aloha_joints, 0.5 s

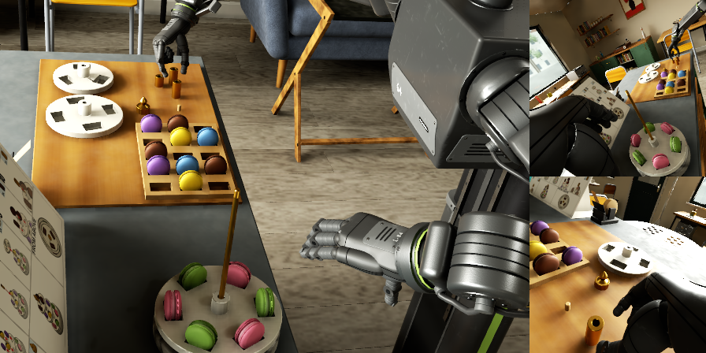R joints 55 75 -81 51 148 -66 -63, 441 -525 63, -17 40 -90, 92 39 0, 20, tips 13 17 104, 13 62 105, 5 37 62, -8 34 55, -18 33 50. L joints -50 69 69 114 128 -80 -35, 336 374 298, -3 -36 -93, -66 71 -25, 81, tips 13 10 103, 18 -89 104, 3 -90 105, -11 -90 102, -24 -88 86. Torso joints 775. Base. Camera 616 906 804, -24 -79 -57, -97 19 14
[-0.864, 1.202, 1.207, 1.990, 2.235, -1.389, -0.603, 1.00, 0.013, 0.010, 0.103, 0.018, -0.089, 0.104, 0.003, -0.090, 0.105, -0.011, -0.090, 0.102, -0.024, -0.088, 0.086, 0.952, 1.304, -1.411, 0.886, 2.590, -1.146, -1.097, 0.25, 0.013, 0.017, 0.104, 0.013, 0.062, 0.105, 0.005, 0.037, 0.062, -0.008, 0.034, 0.055, -0.018, 0.033, 0.050, 0.775, 0.000, 0.000, 0.000]

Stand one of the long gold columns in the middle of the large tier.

[-0.864, 1.202, 1.207, 1.990, 2.235, -1.389, -0.603, 1.00, 0.013, 0.010, 0.103, 0.018, -0.089, 0.104, 0.003, -0.090, 0.105, -0.011, -0.090, 0.102, -0.024, -0.088, 0.086, 0.918, 1.308, -1.412, 0.936, 2.606, -1.091, -1.102, 0.24, 0.012, 0.017, 0.104, 0.013, 0.061, 0.105, 0.005, 0.037, 0.062, -0.008, 0.034, 0.055, -0.018, 0.032, 0.050, 0.775, 0.000, 0.000, 0.000]
